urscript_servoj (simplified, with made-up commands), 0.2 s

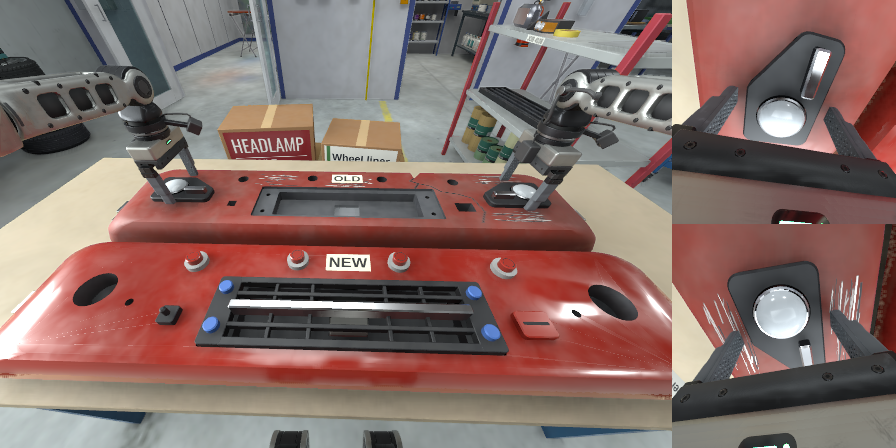R joints 101 42 -118 46 -70 82 -89, 564 -427 20, 0 0 -100, -100 2 0, 104. L joints 98 37 -111 45 106 -84 -85, 584 373 21, 0 0 -100, -100 3 0, 104. Torso joints 419. Base. Head 0 45. Camera 121 0 348, 71 0 -71, 0 -100 0
right: servoj([1.7682, 0.7410, -2.0530, 0.8048, -1.2197, 1.4316, -1.5463])
right: rq_move(13)
left: servoj([1.7175, 0.6443, -1.9352, 0.7935, 1.8480, -1.4610, -1.4839])
left: rq_move(14)
set_torso([0.419])
set_base([0.000, 0.000, 0.0000])
set_head([0.0008, 0.7865])

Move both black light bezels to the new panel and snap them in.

right: servoj([1.7578, 0.7444, -2.0533, 0.8124, -1.2228, 1.4167, -1.5409])
left: servoj([1.7065, 0.6498, -1.9278, 0.8031, 1.8386, -1.4501, -1.4761])
set_base([0.000, 0.000, -0.0002])
